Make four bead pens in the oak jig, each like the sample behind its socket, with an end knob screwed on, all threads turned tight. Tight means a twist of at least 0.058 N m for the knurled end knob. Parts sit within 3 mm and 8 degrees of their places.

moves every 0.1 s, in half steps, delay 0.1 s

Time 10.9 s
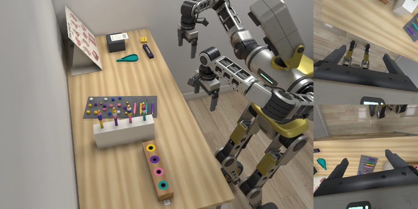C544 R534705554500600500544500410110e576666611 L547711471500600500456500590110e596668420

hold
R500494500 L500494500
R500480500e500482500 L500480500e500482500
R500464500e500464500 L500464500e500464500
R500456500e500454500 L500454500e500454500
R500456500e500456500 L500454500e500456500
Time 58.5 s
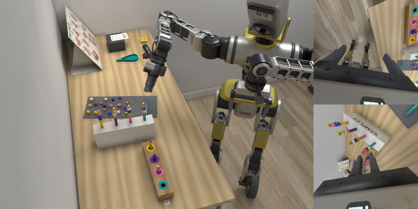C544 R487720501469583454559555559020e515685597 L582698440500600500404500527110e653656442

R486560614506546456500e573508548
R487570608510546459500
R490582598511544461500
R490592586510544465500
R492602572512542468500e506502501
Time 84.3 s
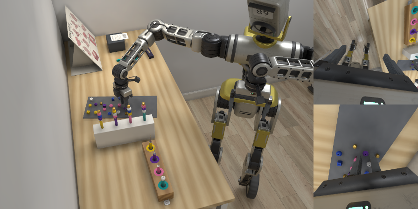C544 R454773530500600500561500421025e499689579 L582698440500600500404500528110e653654442

R500526500
R500518500e496508493
R500512500
hold
hold
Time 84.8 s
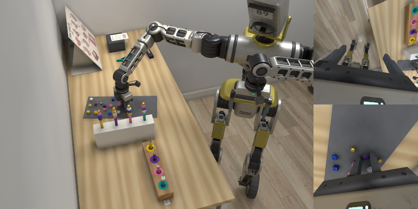C544 R454779530499600500562500421025e497690577 L582698440500600500404500527110e653654442

hold
hold
hold
R500498502
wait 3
R500500498500500500489
hold
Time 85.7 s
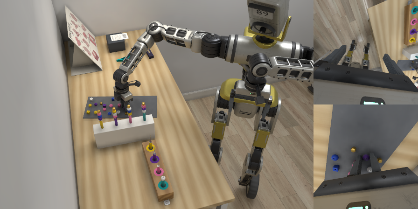C544 R454779530499600500562500421018e497690577 L582698440500600500404500528110e653654442

hold
hold
R500488502
R500468502
R512446501500496498500
R536428502500488498500
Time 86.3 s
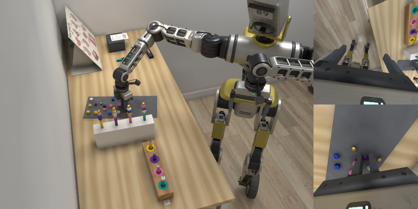C544 R454774530499600500562500422018e499689580 L582698440500600500404500528110e653654442

R556416497500482500500e533496545
R571408486500476500500e532496540
R579408469502472500500e521494525
R581414453502468499500e504494507
R580422439500466498500e487496487
